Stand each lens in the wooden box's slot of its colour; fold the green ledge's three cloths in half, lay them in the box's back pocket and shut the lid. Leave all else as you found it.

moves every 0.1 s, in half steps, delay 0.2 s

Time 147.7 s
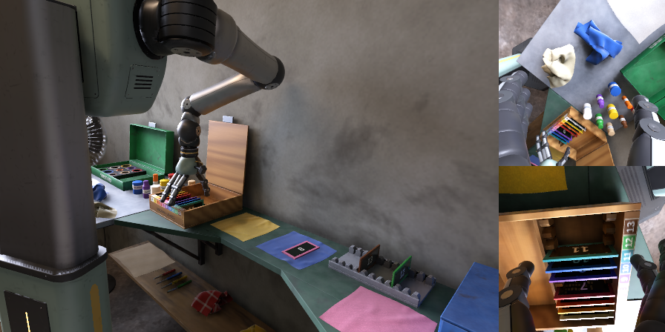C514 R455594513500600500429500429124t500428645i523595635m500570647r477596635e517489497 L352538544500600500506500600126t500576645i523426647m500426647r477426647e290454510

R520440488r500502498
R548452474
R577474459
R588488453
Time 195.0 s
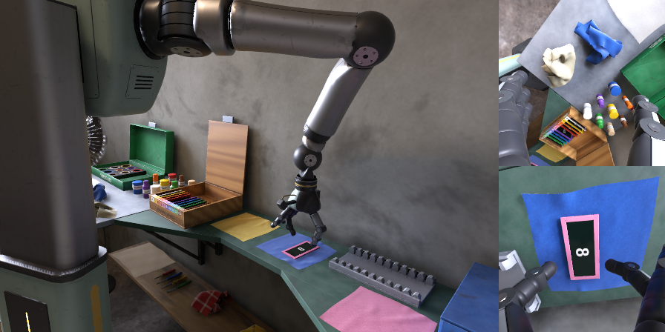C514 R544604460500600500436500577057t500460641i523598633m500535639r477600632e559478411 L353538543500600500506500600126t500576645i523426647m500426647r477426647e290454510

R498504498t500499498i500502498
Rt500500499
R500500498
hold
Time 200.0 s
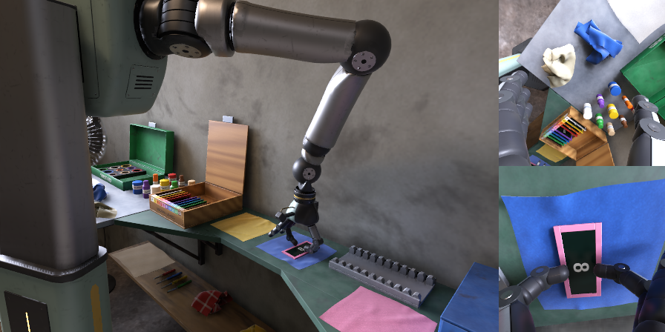C514 R543612460499600502435498576028t500476629i523601631m500521631r477599633e559480414 L353538543500600500506500600126t500576645i523426647m500426647r477426647e290454510

R500502498r500502498
Rr500504496
hold
hold
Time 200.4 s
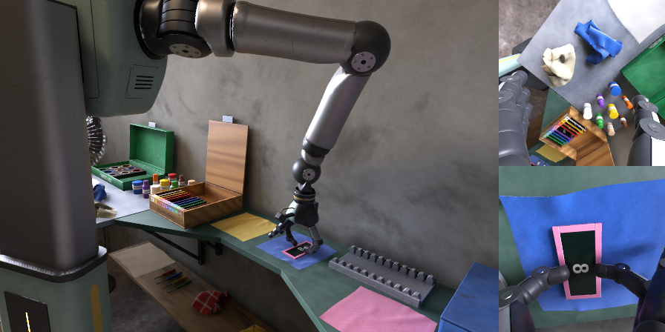C514 R543612460499600502435498576027t500477629i523600631m500521630r477600632e559481415 L353538544500600500506500600126t500576645i523426647m500426647r477426647e290454510

R500492498
R500484498
R502474498
R503468495500500498500
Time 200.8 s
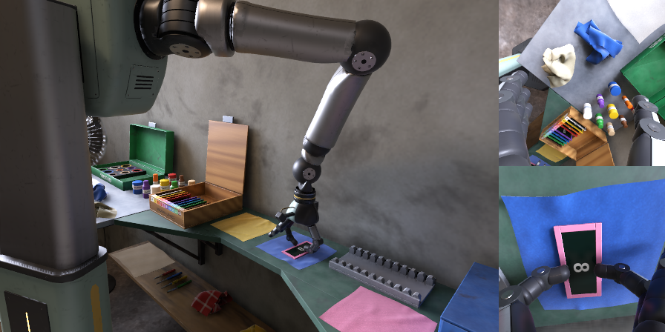C514 R543611460499600502435498576027t500477629i523600631m500521630r477602629e559480414 L353538544500600500506500600126t500576645i523426647m500426647r477426647e290454510

R503466495
R501468496498500498500
R501474496
R502484498
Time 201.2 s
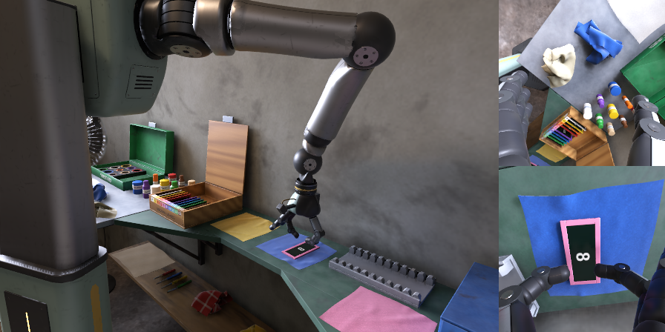C514 R544605459499600501435498576027t500477629i523600631m500521630r477602629e559478410 L353538543500600500506500600126t500576645i523426647m500426647r477426647e290454510

R500492498
hold
hold
hold
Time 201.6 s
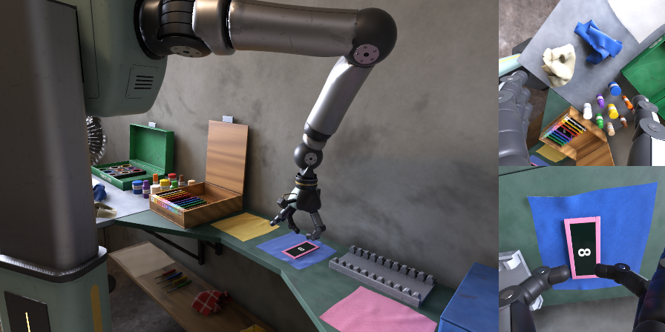C514 R544602459500600501435499576027t500477629i523600631m500521630r477602629e558477407 L353538544500600500506500600126t500576645i523426647m500426647r477426647e290454510

Rt500495506i500501499m500504504r500496503
Rt500480515i500491506m500522515r500488509
Rt500460517i500484511m500541517r500481513
Rt500455511i500478513m500546511r500483511
R500498498t500464503i500485507r500481510
Rt500483499
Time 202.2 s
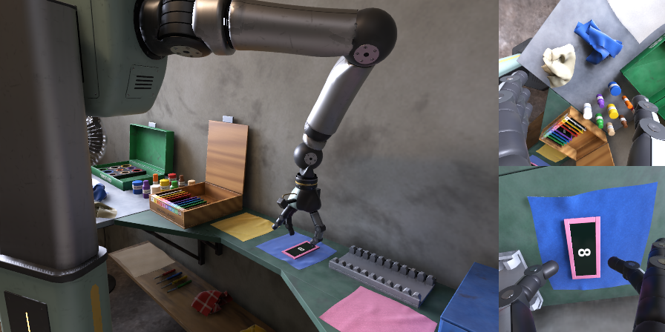C514 R544602459500600501435499576078t500453645i523587641m500549647r477590638e558477407 L353538543500600500506500600126t500576645i523426647m500426647r477426647e290454510

Rt500493499i500496500m500506499
Rt500496499i500500499
Rt500501499i500498500m500499500r500496501
Rt500505499i500495500m500494500r500493501
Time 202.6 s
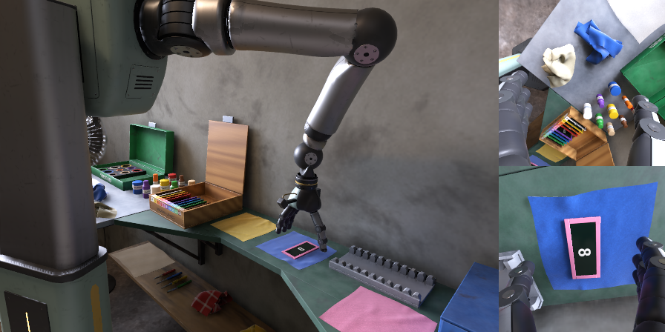C514 R544602459500600501435499576126t500427646i523574647m500574647r477575646e558477407 L353538543500600500506500600126t500576645i523426647m500426647r477426647e290454510

Rt500509500i500492500m500491500r500490501
Rt500510499i500490499m500490499r500489500
Rt500509500i500490500m500489500r500489500
Rt500507500i500489500m500489500r500490500
Rt500506500i500489500m500489500r500490500
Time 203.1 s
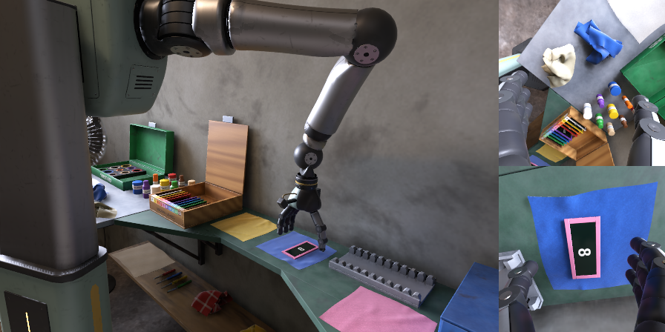C514 R544602459500600501435499576113t500434645i523565647m500565647r477564647e558477407 L353538544500600500506500600126t500576645i523426647m500426647r477426647e290454510

Rt500505500i500489500m500489500r500489500
Rt500506500i500489500m500489500r500489500
Rt500507500i500489500m500489500r500489500
Rt500508499i500489500m500488500r500489500
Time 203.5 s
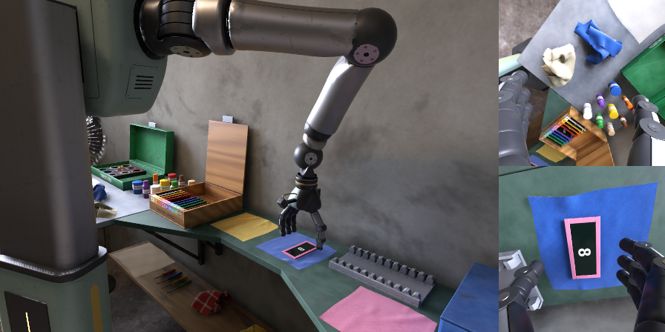C514 R544602459500600501435499576092t500442646i523552647m500552647r477552647e558477407 L353538544500600500506500600126t500576645i523426647m500426647r477426647e290454510

Rt500509499i500488500m500488500r500489500
Rt500510500i500488500m500488500r500488500
Rt500510500i500488500m500488500r500488500
Rt500510500i500488500m500488500r500488500
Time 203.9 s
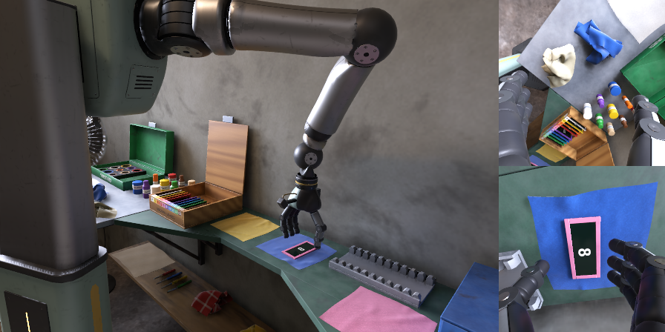C514 R544602459500600501435499576072t500449645i523540647m500539647r477539647e558477407 L353538543500600500506500600126t500576645i523426647m500426647r477426647e290454510

Rt500510500i500488500m500488500r500488500
Rt500510500i500488500m500488500r500488500
Rt500511500i500488500m500488500r500488500
Rt500512500i500494500m500494500r500494500
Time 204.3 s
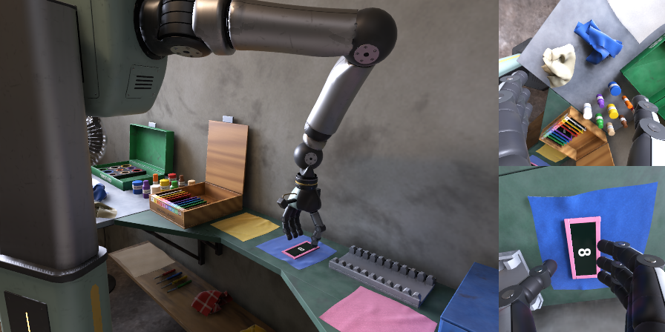C514 R544602459500600501435499576048t500460645i523526647m500525647r477526647e558477407 L353538544500600500506500600126t500576645i523426647m500426647r477426647e290454510

Rt500513500i500494500m500495500r500494500
Rt500513500
Rt500513500
Rt500503499i500497499m500498499r500498499
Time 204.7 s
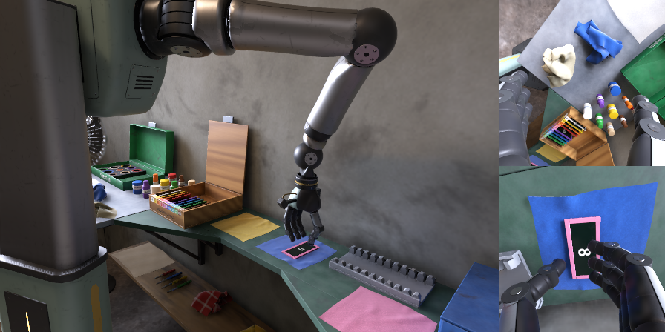C514 R544602459500600501435499576026t500472645i523516647m500515647r477516647e558477407 L353538543500600500506500600126t500576645i523426647m500426647r477426647e290454510

Rt500505498i500496499m500497499r500497499
Rt500503500i500500499m500500499r500500499
R500500498t500502500i500500499m500499500r500500499
Rt500504499i500499499m500499499r500499499
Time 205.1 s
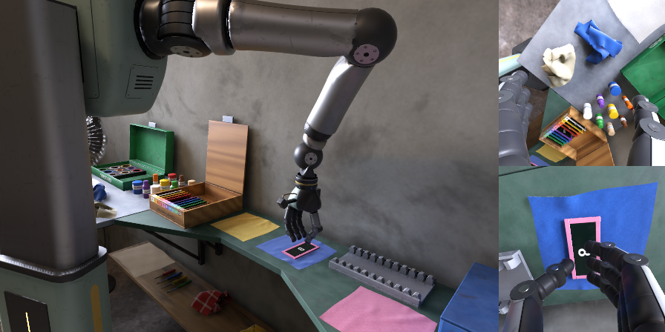C514 R544602459500600501435499576013t500482644i523512646m500512646r477512646e558477407 L353538543500600500506500600126t500576645i523426647m500426647r477426647e290454510

R498500498t500507497i500497499m500497499r500497499
R498502498
hold
Rt500497502i500503501m500503501r500503501
R500500500
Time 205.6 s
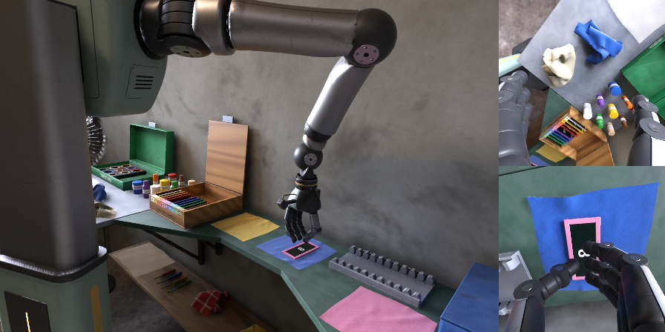C514 R544602459500600501435499576004t500488642i523510645m500510645r477510645e558477408 L353538543500600500506500600126t500576645i523426647m500426647r477426647e290454510

hold
R500502498t500498501i500502501
hold
hold
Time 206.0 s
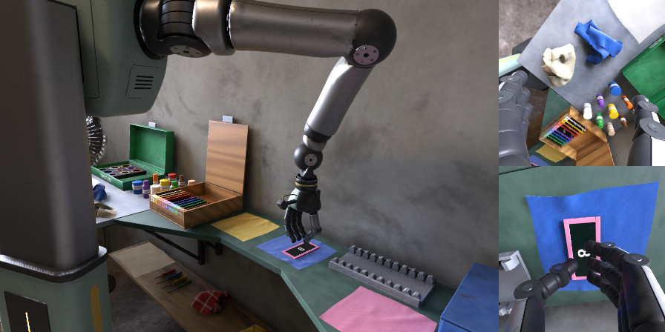C514 R544603459500600501435499576010t500485644i523513646m500513646r477513646e558477408 L353538543500600500506500600126t500576645i523426647m500426647r477426647e290454510

R500500498
hold
R498502498
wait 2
R500500498
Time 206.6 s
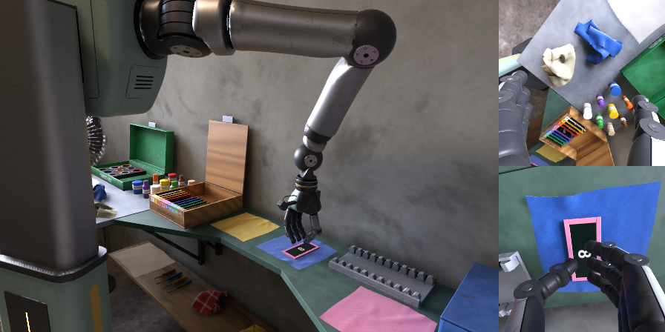C514 R544603459500600501435499576010t500485644i523513647m500513646r477513646e558477408 L353538543500600500506500600126t500576645i523426647m500426647r477426647e290454510

R500502498
hold
hold
R500500498
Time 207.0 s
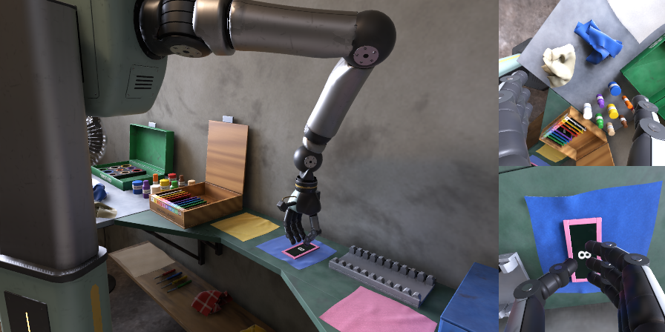C514 R544604459500600501435499576010t500485644i523513647m500513646r477513646e558477409 L353538543500600500506500600126t500576645i523426647m500426647r477426647e290454510

R500502498500500498500
hold
R498500498
R498500498
hold
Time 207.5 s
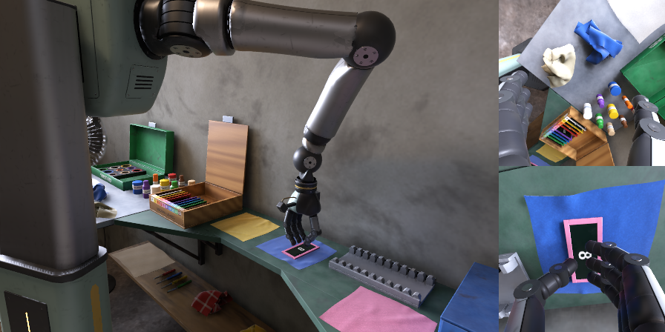C514 R544604459500600500435500576010t500485644i523513647m500513646r477513646e559478409 L353538543500600500506500600126t500576645i523426647m500426647r477426647e290454510

R500502500
hold
R498500498
R498500498
hold
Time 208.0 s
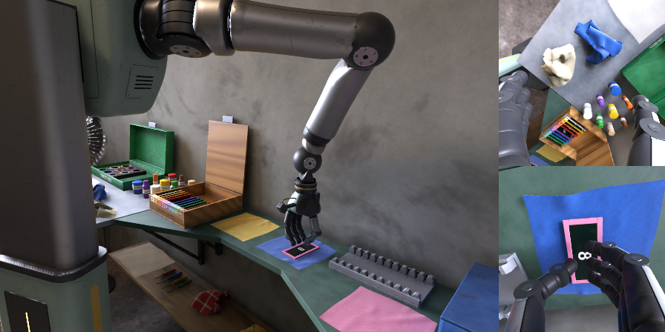C514 R544605459500600500435500576010t500485644i523513647m500513646r477513646e559478410 L353538544500600500506500600126t500576645i523426647m500426647r477426647e290454510

R500500498
R500502498
hold
R498500498
hold
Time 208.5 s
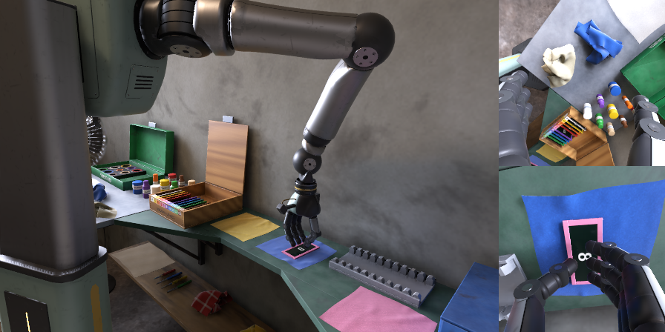C514 R544606459500600500435500576010t500485644i523513647m500513646r477513646e559478410 L353538543500600500506500600126t500576645i523426647m500426647r477426647e290454510

hold
R500500498
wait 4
R500500500
R500502500
R498504498
R498504498
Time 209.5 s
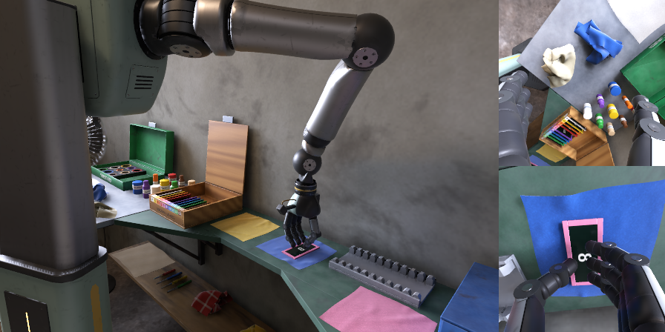C514 R544606459500600500435500576010t500485644i523513647m500513646r477513646e559478411 L353538543500600500506500600126t500576645i523426647m500426647r477426647e290454510

R500504498
R500504498
hold
R500502498
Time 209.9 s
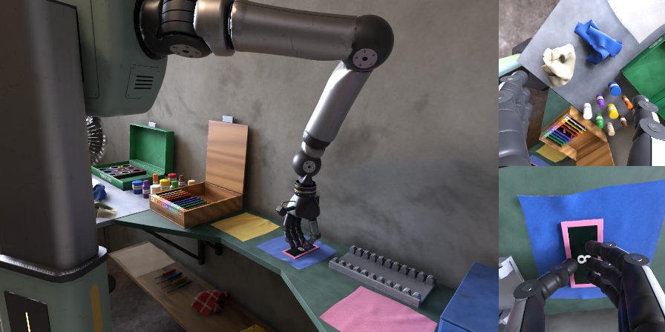C514 R544607459500600500435500576010t500485644i523513647m500513646r477513646e559479411 L353538544500600500506500600126t500576645i523426647m500426647r477426647e290454510

R500504498
R498504498
R498504498
R500504498
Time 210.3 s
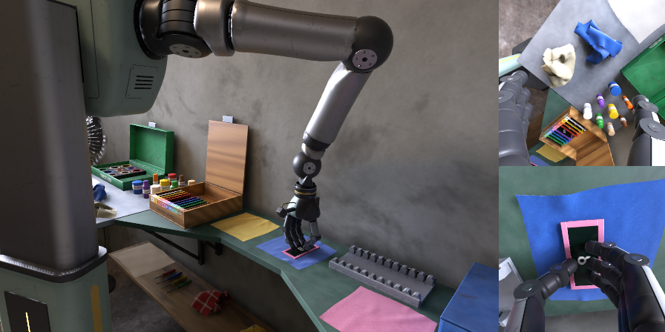C514 R544608459500600500435500576010t500485644i523513647m500513646r477513646e559479412 L353538543500600500506500600126t500576645i523426647m500426647r477426647e290454510

R500498498
hold
Rt500500501
hold
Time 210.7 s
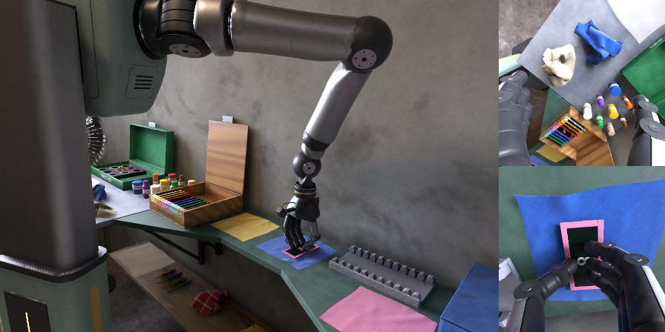C514 R544608459500600500435500576010t500485644i523513646m500513646r477513646e559479412 L352538544500600500506500600126t500576645i523426647m500426647r477426647e290454510

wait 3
R500500498
R500502498t500499500
hold
Rt500499500
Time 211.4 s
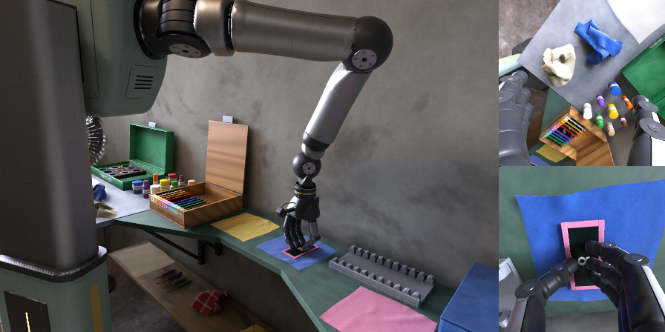C514 R544608459500600500435500576010t500486645i523513647m500513646r477513646e559479412 L353538544500600500506500600126t500576645i523426647m500426647r477426647e290454510

R497500497500498500500
R495502495500494500500t500499500
R492502493500490500500
R492500493500490500500
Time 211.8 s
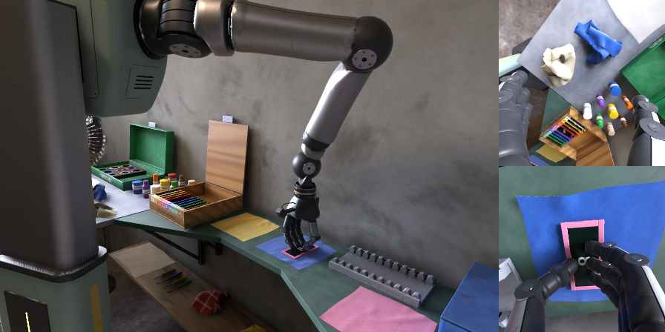C514 R544608459500600500434500576010t500485645i523513646m500513646r477513646e559479412 L353538544500600500506500600126t500576645i523426647m500426647r477426647e290454510

R492500493500490500500t500499500
R494502493500492500500
R494502493500492500500
R492500493500490500500
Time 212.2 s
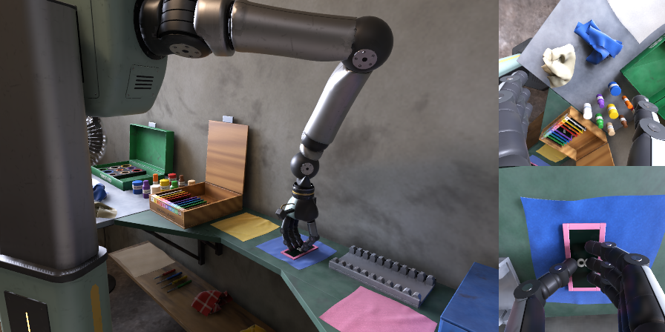C514 R542609458500600500429500570010t500485645i523513646m500513646r477513646e559479412 L353538544500600500506500600126t500576645i523426647m500426647r477426647e290454510

R492500493500490500500
R494502493502492500500
Ri500501501
R497502497500498500500t500500501
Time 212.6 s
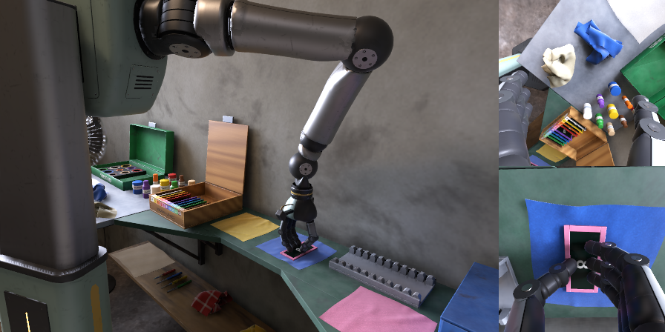C514 R541609457500600500424500565011t500485645i523513646m500513646r477513646e559479411 L353538544500600500506500600126t500576645i523426647m500426647r477426647e290454510

hold
hold
R500494498t500498501i500504501m500502501r500502501
R499490496t500494500i500508500m500506500r500506500
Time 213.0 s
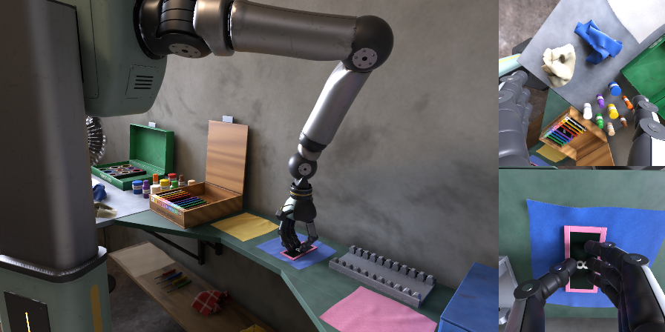C514 R541608457500600500423500564011t500485645i523513647m500513646r477513646e559479411 L353538544500600500506500600126t500576645i523426647m500426647r477426647e290454510

Rt500490500i500511500m500509500r500509500
R500498500500502500500t500489500i500511500m500511500r500511500
R500498502500504500500t500488500i500510500m500512500r500512500
R500498502500504500500t500488500i500510500m500512500r500512500
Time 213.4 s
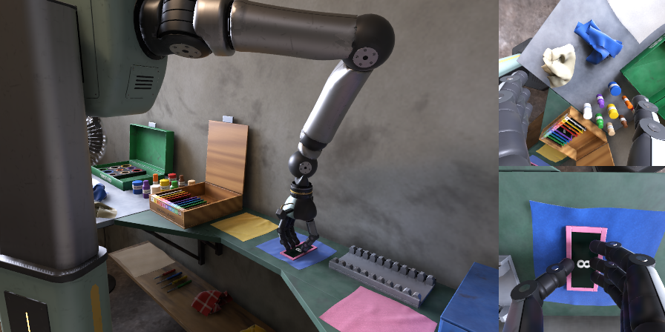C514 R541607457500600500424500564022t500479645i523521647m500519646r477519646e559479410 L353538543500600500506500600126t500576645i523426647m500426647r477426647e290454510

R500498500500506500500t500488500i500511500m500512500r500512500
R500500500500506500500t500490499i500509499m500510500r500510500
R500500500500506500500m500506500r500506500
R500498502500508500500i500503500
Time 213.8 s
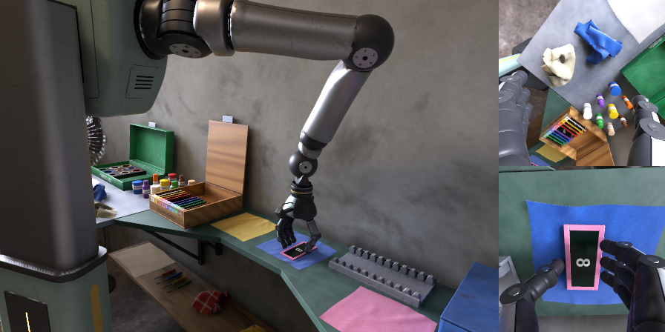C514 R541607457500600500426500567049t500466646i523532647m500532647r477532647e559479410 L353538544500600500506500600126t500576645i523426647m500426647r477426647e290454510

R500498500500508500500
R500500500500506500500
R500500500500504500500
R500498500500504500500
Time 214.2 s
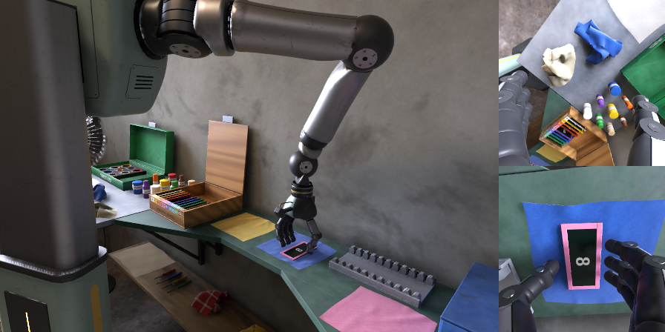C514 R541607458500600500430500571057t500461645i523537647m500536647r477536647e559479411 L353538544500600500506500600126t500576645i523426647m500426647r477426647e290454510

hold
R500498500500502500500
hold
hold
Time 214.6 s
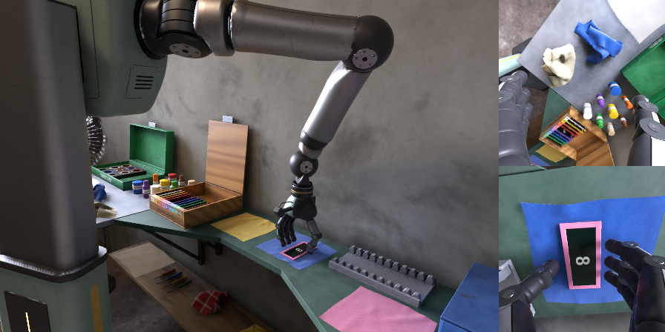C514 R541607458500600500432500573058t500461645i523537647m500536647r477536647e559479411 L353538544500600500506500600126t500576645i523426647m500426647r477426647e290454510

hold
R498500498
R498502498
R500504498
R500504498
R499504496
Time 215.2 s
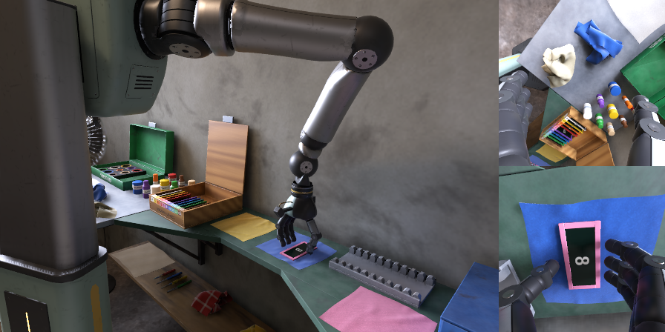C514 R541608458500600500432500573058t500461645i523537647m500536647r477536647e559479412 L353538543500600500506500600126t500576645i523426647m500426647r477426647e290454510

R499504496
R500504498
hold
R498502498
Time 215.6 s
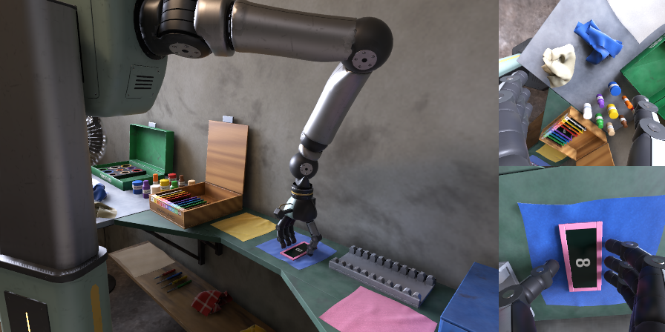C514 R542609458500600500432500573058t500461645i523537647m500536647r477536647e559480412 L353538544500600500506500600126t500576645i523426647m500426647r477426647e290454510

R498504498
R500504500
R500498498m500501500
Ri500501500r500501500
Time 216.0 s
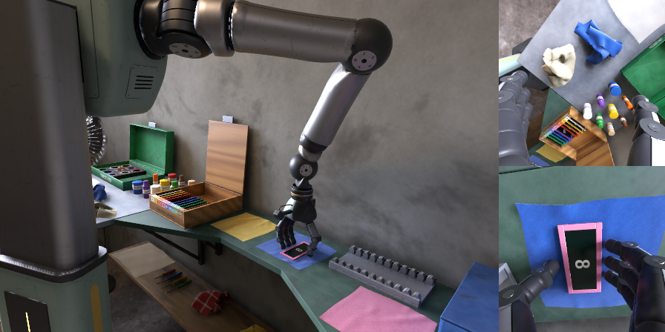C514 R541610458500600500432500573058t500461645i523537647m500536646r477536646e559480413 L353538544500600500506500600126t500576645i523426647m500426647r477426647e290454510

hold
hold
hold
hold
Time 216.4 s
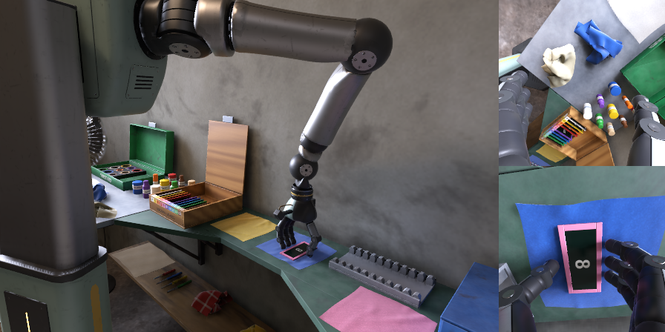C514 R541609458500600500432500573058t500461645i523537647m500537646r477537646e559480413 L353538544500600500506500600126t500576645i523426647m500426647r477426647e290454510

Rt500503500i500497500m500497500r500497500
Rt500505500i500495500m500495500r500495500
hold
Rt500505500i500495500m500495500r500495500
Rt500505500i500495500m500496500r500496500
Rt500503500i500498500m500499500r500499500
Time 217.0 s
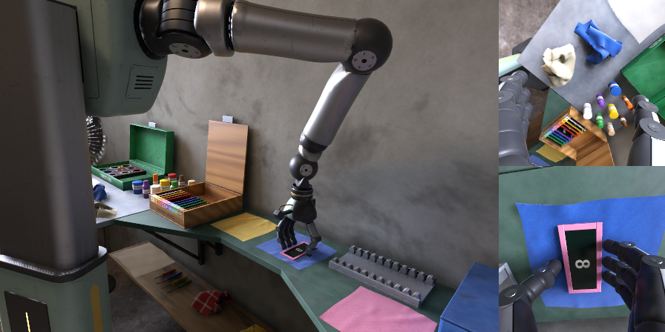C514 R541609458500600500432500573051t500465645i523533647m500533647r477533647e559480413 L353538544500600500506500600126t500576645i523426647m500426647r477426647e290454510

Rt500503500i500498500m500498500r500498500
Rt500503500i500498500m500498500r500498500
Rt500501500i500499500m500499500r500499500
Rt500502500i500498500m500499500r500499500
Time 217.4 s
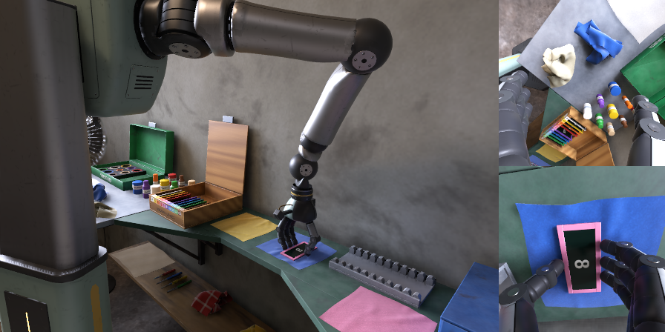C514 R541609458500600500432500573045t500468645i523531647m500530647r477530647e559480413 L353538544500600500506500600126t500576645i523426647m500426647r477426647e290454510

Rt500500501i500499500
Rt500500501
Rt500499500
hold
Rt500500499
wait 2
R498500498500498500500
R498500498500494500500
R498498498502490500500
R495498497502488500500
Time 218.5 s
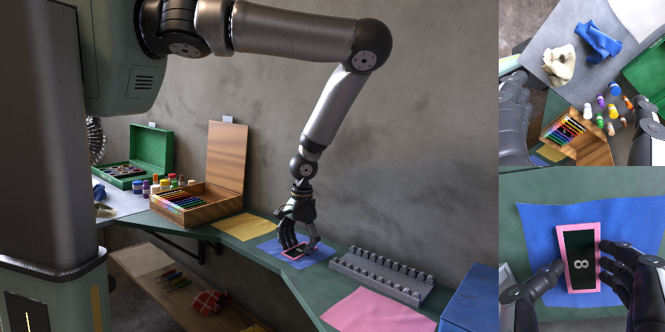C514 R541609458500600500431500573043t500469645i523529647m500529647r477529647e559480413 L353538543500600500506500600126t500576645i523426647m500426647r477426647e290454510

R495500497500486500500
R493500497500482500500
R494498499500480500500
R493500497500482500500t500500501
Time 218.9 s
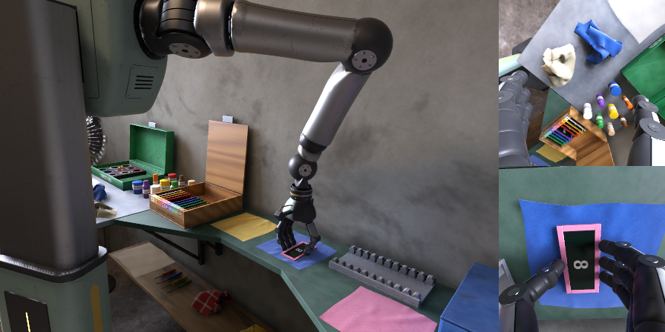C514 R541609458500600500425500567043t500469645i523529647m500529647r477529647e559480412 L353538543500600500506500600126t500576645i523426647m500426647r477426647e290454510

R493500497500482500500
R493498497500482500500
R493500497500482500500t500501500
R495500497500482500500
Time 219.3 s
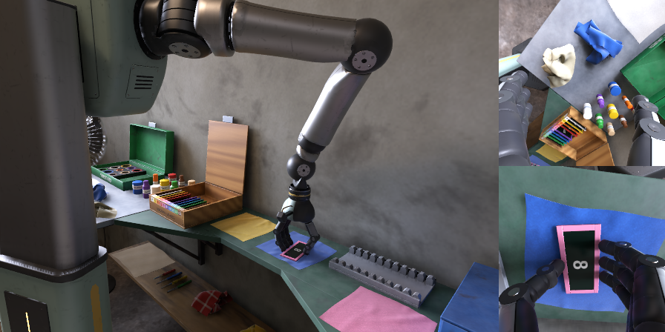C514 R540609458500600500417500555043t500469645i523529647m500529647r477529647e559480412 L353538544500600500506500600126t500576645i523426647m500426647r477426647e290454510

R495500497500482500500
R496500499500482500500
R494500499500482500500t500501500
R493500497500482500500
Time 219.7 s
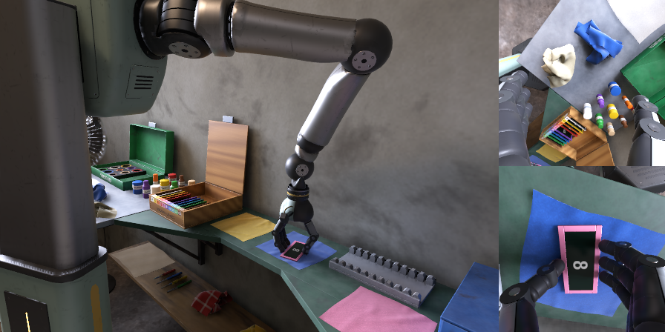C514 R539609457500600500410500543043t500469645i523529647m500529647r477529647e559480413 L353538543500600500506500600126t500576645i523426647m500426647r477426647e290454510

R495500497500484500500
R495500497500488500500
R498500498500492500500
R498500498500494500500
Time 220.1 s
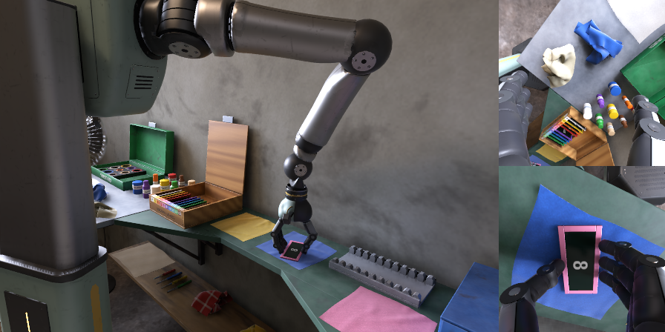C514 R538609457500600500405500531043t500469645i523529647m500529647r477529647e559480413 L353538544500600500506500600126t500576645i523426647m500426647r477426647e290454510

hold
hold
R500500498502496500500t500502499
R500500498502492500500
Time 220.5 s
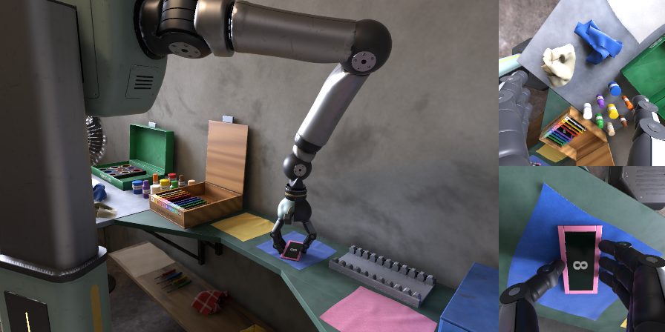C514 R537609457500600500403500526043t500469645i523529647m500529647r477529647e559480413 L353538544500600500506500600126t500576645i523426647m500426647r477426647e290454510

R497500497500488500500
R497500497500486500500
R498500498500482500500
R498500498500478500500
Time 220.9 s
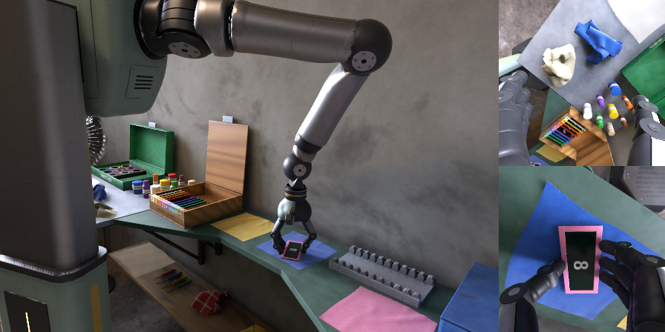C514 R537609457500600500402500521042t500470645i523530647m500529647r477529647e559480413 L353538543500600500506500600126t500576645i523426647m500426647r477426647e290454510

R498500498500478500500i500498499
R497500497500478500500t500500501
R497500497500478498500
R498498498502478498500
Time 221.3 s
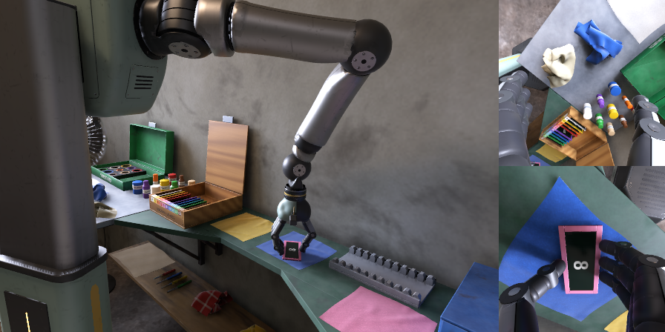C514 R537609457500600500400500506042t500470644i523530647m500529647r477529647e559480413 L353538544500600500506500600126t500576645i523426647m500426647r477426647e290454510

R498498498500478500500i500499500
R498500498500478500500
R498500498500478500500i500499501
R497500497500478500500
